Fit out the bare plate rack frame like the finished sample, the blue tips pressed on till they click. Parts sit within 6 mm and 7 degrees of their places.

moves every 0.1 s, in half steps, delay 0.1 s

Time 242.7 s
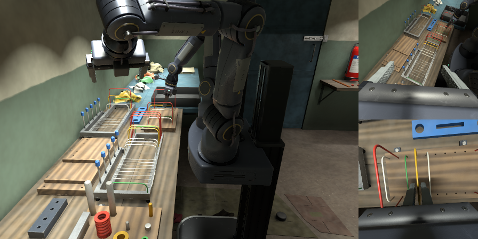C523 R478621579472596498504504600012e541503568 L459536405475564573595500533110e537502407

hold
hold
R502498501
hold
hold
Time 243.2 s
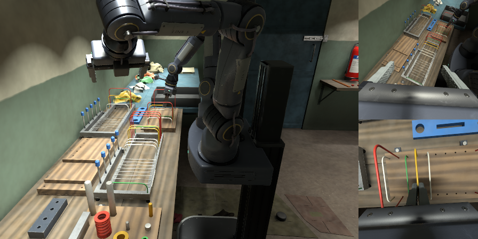C523 R478621579473596498504504600003e541503568 L459536405475564573595500533110e537502407

R502494501
R502474501
R499448502
R487424506
R472412513
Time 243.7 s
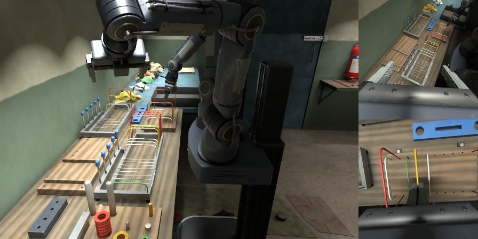C523 R477613579473596498504503600002e547501562 L459536405475564573595500532110e537502407

R449420524
R426436532502500501500
R413458540
R406474542
R405486544
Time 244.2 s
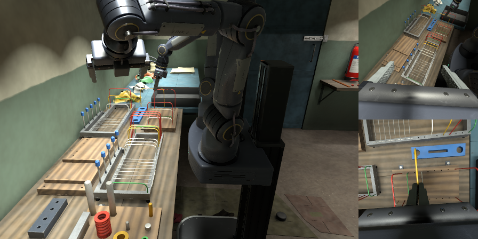C523 R459596587473596499504503600002e539503569 L459536405475564573595500533110e537502407

R403490543502500501500e430534557
R400490544e426540556
R402492545e425544547
R403492543503500503500e422546537
R404496541
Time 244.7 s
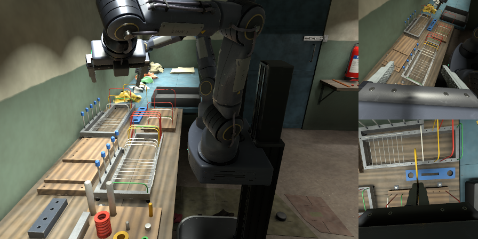C523 R432593599473596499504502600002e518514582 L459536405475564573595500533110e537502407

R403506543
R411520539502502501500
R431546532
R451566522
R475566514
